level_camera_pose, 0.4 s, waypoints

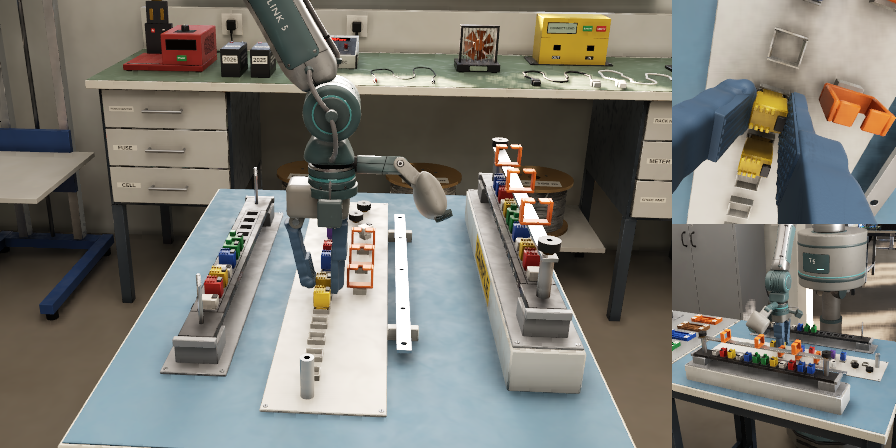R -4 479 964, 0 100 0, 100 0 -6, 21. Base. Camera 504, 0 38 93, 100 -1 0
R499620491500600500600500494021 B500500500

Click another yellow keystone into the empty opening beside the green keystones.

R491605498500600500600500494000
